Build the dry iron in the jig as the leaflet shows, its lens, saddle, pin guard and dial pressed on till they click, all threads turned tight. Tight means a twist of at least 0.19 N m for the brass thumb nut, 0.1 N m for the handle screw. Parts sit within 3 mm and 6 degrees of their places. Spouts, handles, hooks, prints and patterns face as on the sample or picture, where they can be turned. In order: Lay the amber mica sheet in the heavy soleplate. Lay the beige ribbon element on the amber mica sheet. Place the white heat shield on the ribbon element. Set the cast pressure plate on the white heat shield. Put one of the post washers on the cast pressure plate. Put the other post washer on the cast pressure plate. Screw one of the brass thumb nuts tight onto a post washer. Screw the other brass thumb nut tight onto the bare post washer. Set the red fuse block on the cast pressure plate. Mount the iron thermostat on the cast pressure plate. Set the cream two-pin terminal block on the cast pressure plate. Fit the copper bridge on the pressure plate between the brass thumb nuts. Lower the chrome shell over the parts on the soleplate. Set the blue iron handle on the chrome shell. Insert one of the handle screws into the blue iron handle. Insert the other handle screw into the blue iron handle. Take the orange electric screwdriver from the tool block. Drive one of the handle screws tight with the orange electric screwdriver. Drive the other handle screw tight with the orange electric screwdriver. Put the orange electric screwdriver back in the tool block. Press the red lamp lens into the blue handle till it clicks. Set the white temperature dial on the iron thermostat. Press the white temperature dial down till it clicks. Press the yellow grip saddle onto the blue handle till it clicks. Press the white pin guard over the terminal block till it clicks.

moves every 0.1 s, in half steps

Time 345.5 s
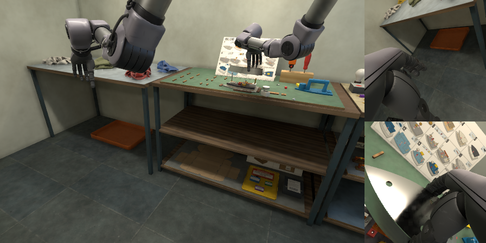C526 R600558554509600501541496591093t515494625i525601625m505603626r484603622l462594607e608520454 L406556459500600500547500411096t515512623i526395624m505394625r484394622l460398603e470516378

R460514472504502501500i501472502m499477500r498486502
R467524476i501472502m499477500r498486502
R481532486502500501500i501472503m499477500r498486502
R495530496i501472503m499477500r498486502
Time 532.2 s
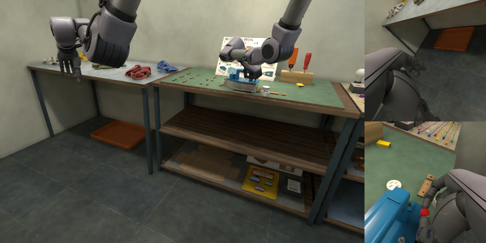C526 R598571537512594532590503457003t515532608i522558610m505543568r489541561l473538555e590523453 L389555467500600500547500412096t515512623i526395624m505394625r484394622l460398603e454515386

R419506543
R437506538
R451508532
R471508521
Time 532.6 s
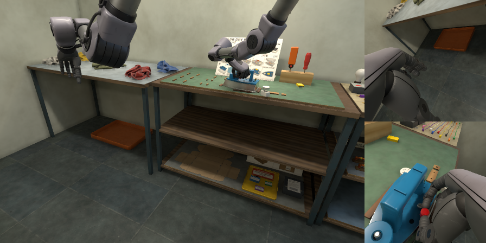C526 R585573545512594532590503458003t515532608i522558610m505543568r489541561l473538555e578516462 L389555467500600500547500412096t515512623i526395624m505394625r484394622l460398603e454515386

R482506511
R492502506
hold
hold
hold
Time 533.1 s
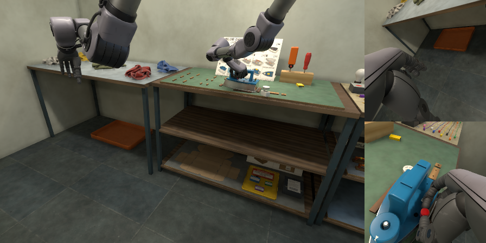C526 R583573546512594533591503458003t515532608i522558610m505543568r489541561l473538555e575514465 L389555467500600500547500412096t515512623i526395624m505394625r484394622l460398603e454515386

hold
R500502500
R503504505
R508510515
R509512517
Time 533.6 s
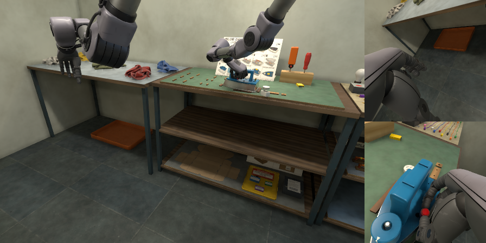C526 R584574548512594533591503458003t515532608i522558610m505543568r489541561l473538555e576514466 L389555467500600500547500412096t515512623i526395624m505394625r484394622l460398603e454515386

R507510512
hold
R500504500
hold
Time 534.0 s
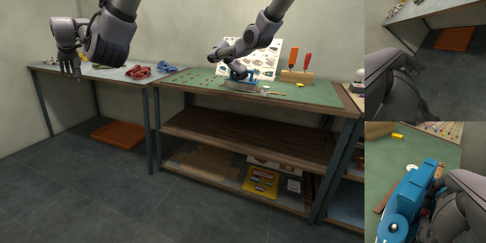C526 R585576549512594532591503458003t515532608i522558610m505543568r489541561l473538555e575512468 L389555467500600500547500412096t515512623i526395624m505394625r484394622l460398603e454515386

hold
R500500500
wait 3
R500502500
R500504500
hold
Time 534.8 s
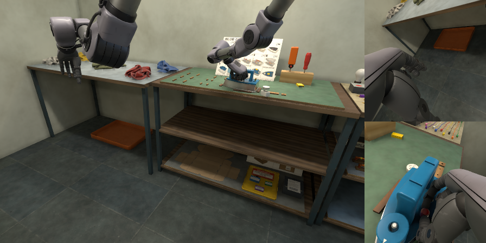C526 R585577549512594533591503458003t515532608i522558610m505543568r489541561l473538555e575512468 L389555467500600500547500412096t515512623i526395624m505394625r484394622l460398603e454515386

R500502500
hold
hold
hold
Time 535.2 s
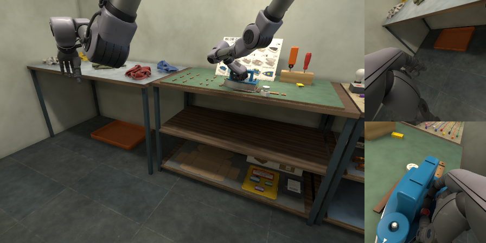C526 R585577549512594533591503458003t515532608i522558610m505543568r489541561l473538555e575512468 L389555467500600500547500412096t515512623i526395624m505394625r484394622l460398603e454515386

R500502500
Ri500498499
Rt500501500i500499500
Rt500499500i500501500
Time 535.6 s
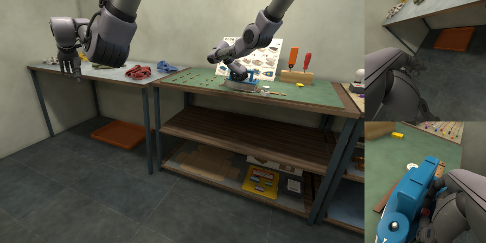C526 R585577549512594533591503458003t515532608i522558610m505543568r489541561l473538555e575512468 L389555467500600500547500412096t515512623i526395624m505394625r484394622l460398603e454515386

hold
Rt500498500i500501500
Ri500501500
Rt500496500i500504500
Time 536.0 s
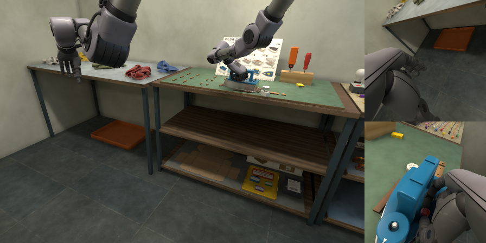C526 R585577549512594533591503458005t515531608i522559610m505543568r489541561l473538555e575512468 L389555467500600500547500412096t515512623i526395624m505394625r484394622l460398603e454515386

Rt500495501
Rt500495501
Rt500496501
hold
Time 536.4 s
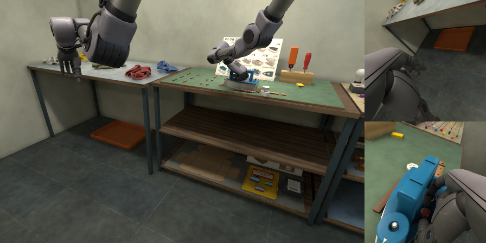C526 R585577549512594533591503458011t515527608i522563610m505543568r489541561l473538555e575512468 L389555467500600500547500412096t515512623i526395624m505394625r484394622l460398603e454515386

R498490499
R500480500
R500480500501500504500t500501500i500501500m500500502r500500502l500500502
R502486501500500508500t500503500m500500504r500499503l500499503
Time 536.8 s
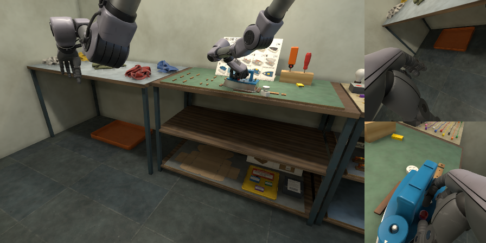C526 R585574549511594533591504458013t515525609i522563610m505543569r489541561l473538555e576513467 L389555467500600500547500412096t515512623i526395624m505394625r484394622l460398603e454515386

R502492501502500509500m500500505r500499504l500499504
R501496502502500509500
Rm500500502r500500502
Rt500501500
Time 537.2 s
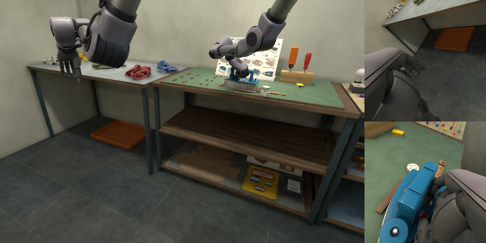C526 R585573549506594534590510458011t515528609i522564610m505543573r489540565l473537559e578514466 L389555467500600500547500412096t515512623i526395624m505394625r484394622l460398603e454515386

R500502500r500500501
Rt500503500i500496500
Rt500505500i500495500
Ri499495500
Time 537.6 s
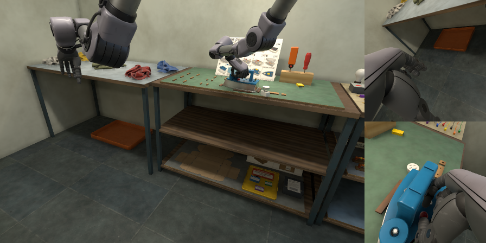C526 R585573549506594533590510458006t515530609i522561610m505543574r489540566l473537559e578514466 L389555467500600500547500412096t515512623i526395624m505394625r484394622l460398603e454515386

Ri499495500
Rt500503500i500496500
hold
Rt500503500
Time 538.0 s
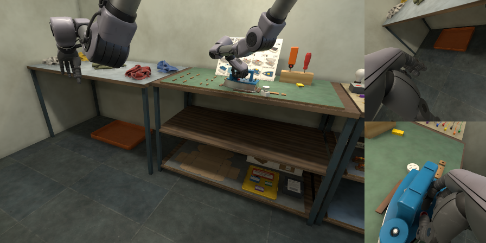C526 R585573550506594533590510458000t515535609i522556610m505543574r489540566l473537559e578514466 L389555467500600500547500412096t515512623i526395624m505394625r484394622l460398603e454515386

Rt500500499i500498499
Rt500501498i500497498m500500498r500500498l500501499
Rt500502500i500500499m500500501r500500501l500500501
Rt500502499i500499499m500501500r500500499l500501500
Ri500499500m500500498r500500498l500500499
Rt500501500i500501501m500500501r500500501l500500501
Rt500501500i500500501m500500501r500500501l500499500
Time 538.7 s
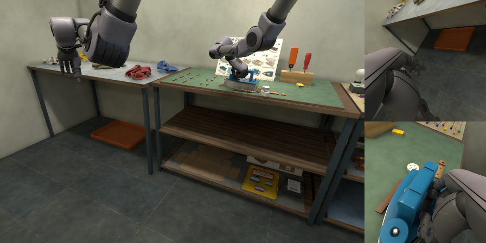C526 R585573550506594533590510458000t516538608i521554609m505543573r489540565l473538559e578514466 L389555467500600500547500412096t515512623i526395624m505394625r484394622l460398603e454515386

Rt500500501i500502501m500500502l500500501
R500502500
R500506500
R500510500
R500512500
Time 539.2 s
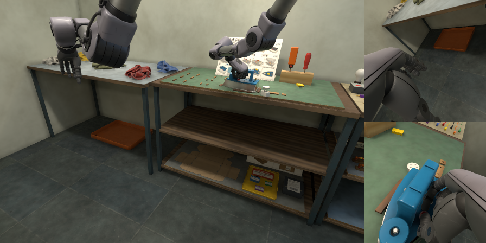C526 R585574550506594534590510458000t516538608i522555610m505543574r489540566l473538559e578514467 L389555467500600500547500412096t515512623i526395624m505394625r484394622l460398603e454515386

R500514500
R501516498
R501520496
R501522496t500502500i500498499m500500499
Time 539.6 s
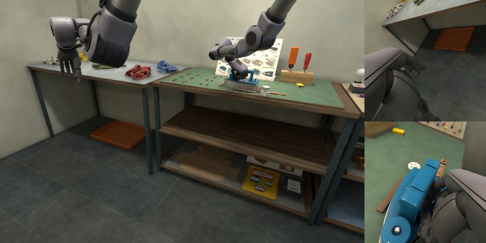C526 R585575550506594534590510458000t516538606i522555608m505543574r489540566l473538559e578514467 L389555468500600500547500412096t515512623i526395624m505394625r484394622l460398603e454515386

R500522494t501508497i499492496m500500497r500500497l500500498
R500522494t502515494i499486492
Rt503517492i499484490m500500497r500500497l500500497
Rt502515493i499486491m500500497r500500497
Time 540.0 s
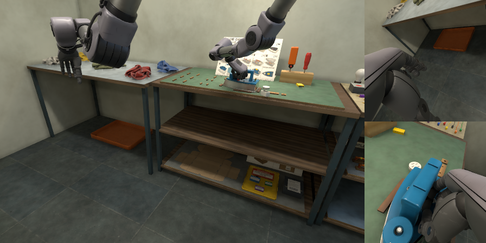C526 R585575551506594534590510458000t517542604i521552606m505544571r489540563l473538557e578513467 L389555468500600500547500412096t515512623i526395624m505394625r484394622l460398603e454515386

Rt502514494i499486492m500500497l500500498
Rt502512495i499488493m500500497r500500497l500500498
Rt501511496i499489494m500500497r500501497l500500498
R499520489t501509497i499491495m500500497l500500498
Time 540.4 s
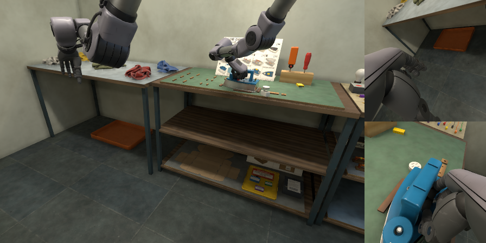C526 R585575551506594534590510458000t517542604i521552606m505544567r489540559l473538555e578513467 L389555468500600500547500412096t515512623i526395624m505394625r484394622l460398603e454515386

R499526489t501508498i499491496m500500497r500501497l500501498
R498530491i499492496m500500497r500501498l500501498
R499532489m500501498l500501498
Ri499491496m500501498r500501499
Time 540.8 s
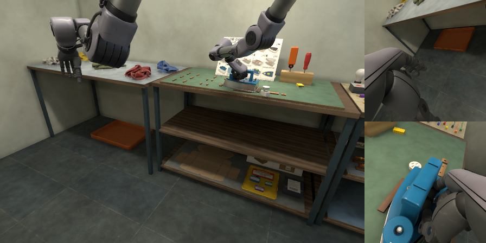C526 R585576551506594534590510458000t517542603i521552605m505544564r488542557l473539552e578513467 L389555468500600500547500412096t515512623i526395624m505394625r484394622l460398603e454515386

R499532489t501511497i499489495m500501499r500501499l500501499
Rt502513495i499487493
Rl500501499
Ri499486493
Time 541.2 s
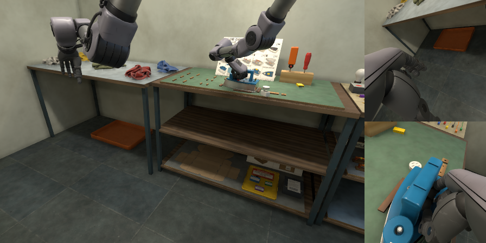C526 R585576551505594535590510458000t516542603i521552605m505545563r488543556l472540551e578513467 L389555468500600500547500412096t515512623i526395624m505394625r484394622l460398603e454515386

R499526489
R499516489t502514495
R499506489
R498496491t502513495i499487493
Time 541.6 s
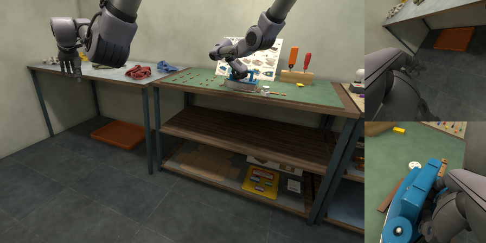C526 R585575551505594534590510458000t516542604i521551606m505545563r488543556l472540551e578514467 L389555468500600500547500412096t515512623i526395624m505394625r484394622l460398603e454515386

R498492491t501511496i499490494
R499490496t501507497i500494496
R500492500t499495503i500504502m500499508r500498507l501498506
R499494502t499495502
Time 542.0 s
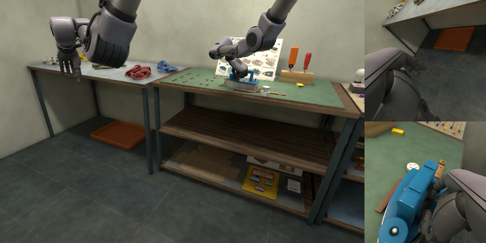C526 R585573549505594533590510458000t516543606i521552608m505544564r488542557l472539552e578514466 L389555467500600500547500412096t515512623i526395624m505394625r484394622l460398603e453515386

R500498500
Rm500500505r500499505l500499504
R500500500m500500504 L500500500
R496490493
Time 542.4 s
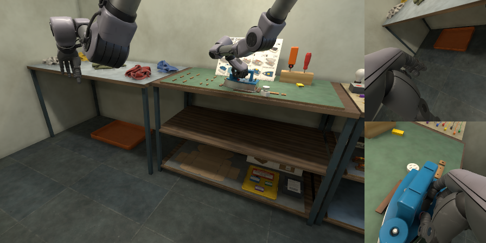C526 R585573549506594533590510458000t515538608i522555610m505544573r489540565l473537558e578514466 L389555467500600500547500412096t515512623i526395624m505394625r484394622l460398603e453515386

R492478485l500500501
R491462481
R492446485
R493444490
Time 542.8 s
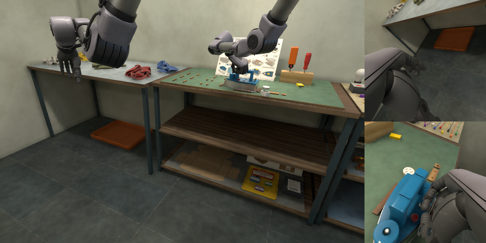C526 R583567546505594534590510458000t515538608i522555610m505544574r489540566l473537559e578516463 L389555467500600500547500412096t515512623i526395624m505394625r484394622l460398603e453515386

R495454494
R497468495
R499480498
R500492500
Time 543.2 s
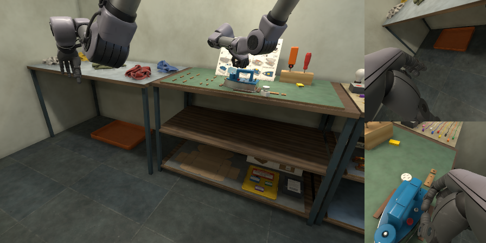C526 R582558545505594534590510458000t515538608i522555610m505544574r489540566l473537559e578517462 L389555467500600500547500412096t515512623i526395624m505394625r484394622l460398603e453515386

R500496500
R500498500
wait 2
Rt500500501i500501501
Rt500494506i501508508m500500507
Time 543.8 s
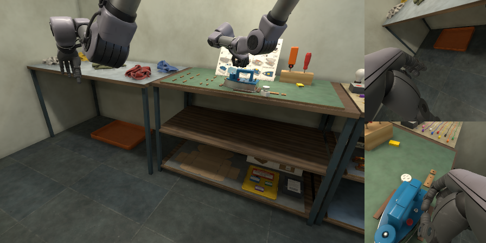C526 R582557545506594533590510458000t515538608i522555610m505544574r489540566l473537559e578517462 L389555467500600500547500412096t515512623i526395624m505394625r484394622l460398603e453515386

Rt499479515i502525516m500505526
Rt500464515i503541514m500529544
Rt500459508i503537506m500552541
Rt501470501m500555524
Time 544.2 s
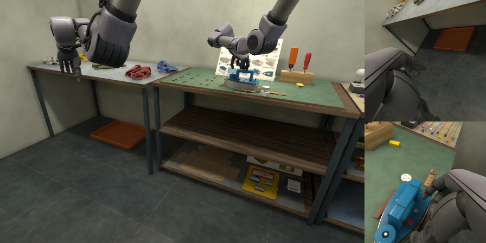C526 R582557545506594533590510458062t515505625i525594627m505568618r489540566l473537559e578517462 L389555467500600500547500412096t515512623i526395624m505394625r484394622l460398603e453515386

Ri501512497m500534506
Rt500493499i501506499m500517501
Rm500506500
hold
